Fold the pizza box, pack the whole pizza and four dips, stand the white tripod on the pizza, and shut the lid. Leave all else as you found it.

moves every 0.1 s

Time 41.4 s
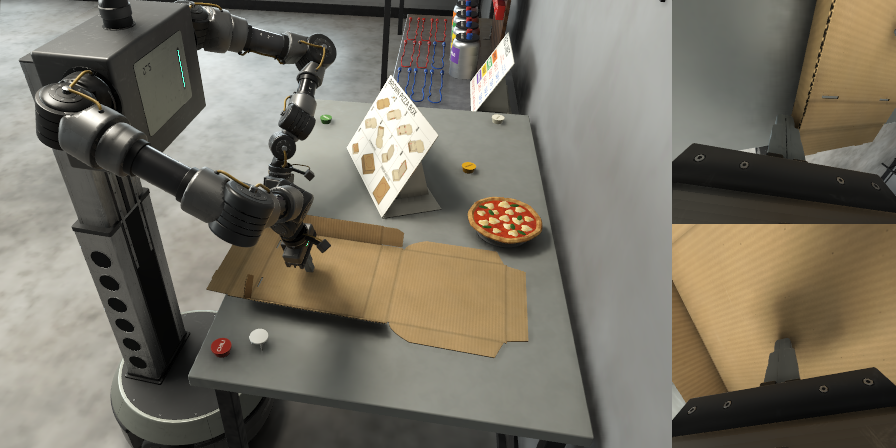C538 R489756526521596520473525407000e464658459 L462751574491593465473464411000e490658650

L497509473507501499500
L506505474510501498500
L513501476513500497500e517490434
L517500479514500496500e514485432
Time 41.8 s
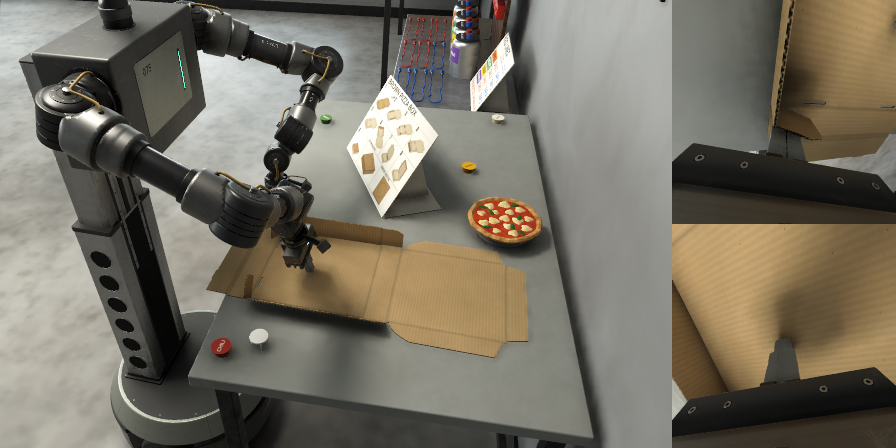C538 R489756526521596520473525407000e464658458 L462754564493597477472476407000e496659628

L522500483515500495500
L527500487514500495500
L529500493513500496500
L529500499512500496500
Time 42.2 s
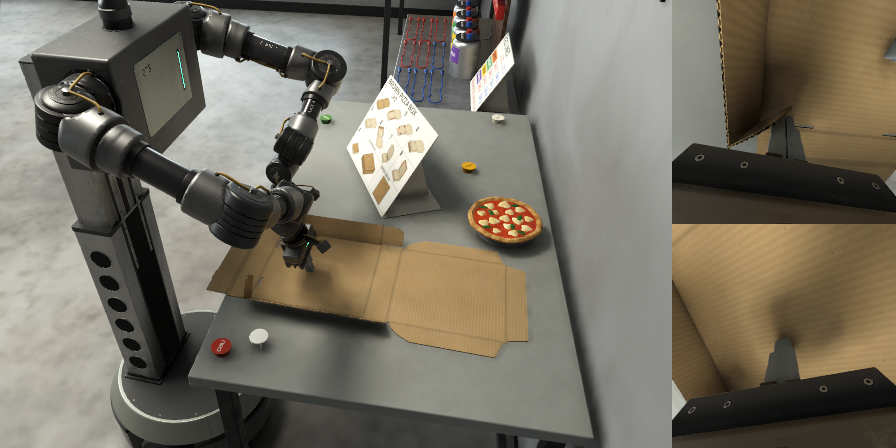C538 R489756526521596520473526407000e464658458 L471754559499600496471496404000e499654607

R500510498 L529500506511500496500
R500509498 L526500510510500497500
L517500508507500498500
L508500504
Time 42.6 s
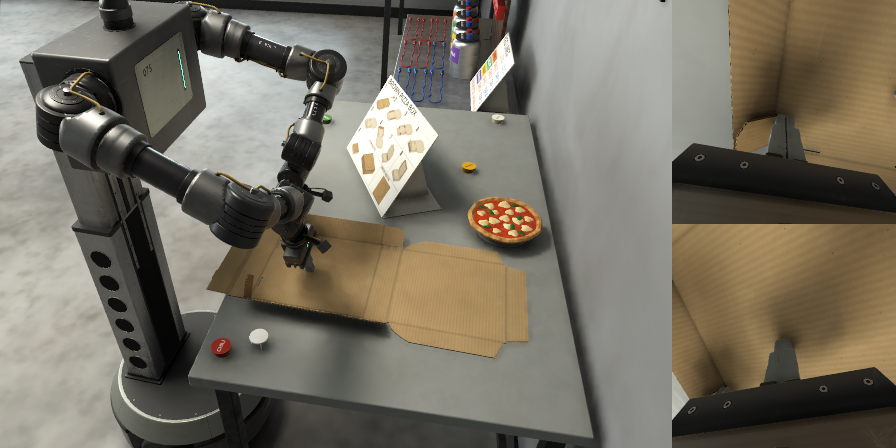C538 R489756526521596520473526407000e464658458 L480753562503600510471510405000e499650601

hold
hold
hold
hold
